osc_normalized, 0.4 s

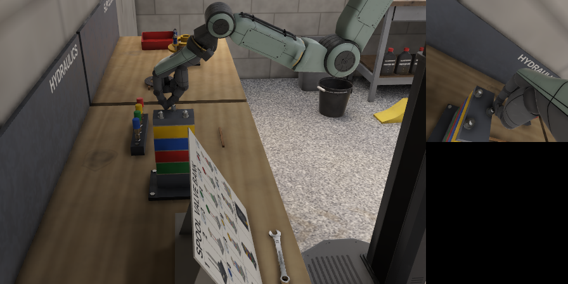R 696 24 255, 1 -1 -100, 97 -25 2, 0, tips 17 63 139, 21 71 149, 8 53 81, -13 49 72. Base. Camera 676 1061 733, -8 -86 -50, -100 9 1

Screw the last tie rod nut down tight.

[0.003, -0.056, 0.009, -0.031, -0.006, -0.027, 1.00, -0.001, 0.003, 0.002, 0.003, -0.011, -0.006, 0.000, 0.010, -0.021, 0.000, 0.007, -0.018, 0.000, 0.000, 0.000]
